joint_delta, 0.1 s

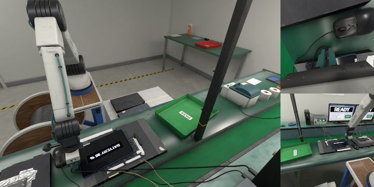R joints 99 38 110 -13 31 -88, 125 -586 773, -12 -1 -99, -1 100 -1, 11. Camera 233 -1031 1394, 37 74 -56, 89 -45 0

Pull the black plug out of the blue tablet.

R502511498479499523489
